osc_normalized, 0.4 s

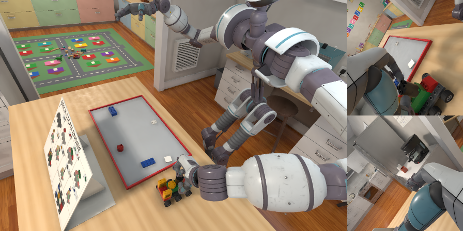R 629 -411 457, 53 81 -25, 82 -57 -8, 119, tips 21 -14 152, 30 130 154, 6 130 155. L 572 408 96, 32 -10 -94, 13 99 -6, 22, tips 24 -28 133, 25 -86 135, 9 -55 80. Base. Camera 766 741 783, -29 -68 -67, -95 30 10

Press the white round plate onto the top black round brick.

[0.000, 0.000, 0.000, 0.000, 0.000, 0.000, -1.00, 0.000, 0.000, 0.000, 0.000, 0.000, 0.000, 0.000, 0.000, 0.000, 0.004, -0.304, 0.231, 0.006, 0.010, -0.026, 0.60, 0.000, -0.031, -0.010, 0.003, 0.020, 0.001, 0.000, 0.002, 0.042, 0.000, 0.000, 0.000]
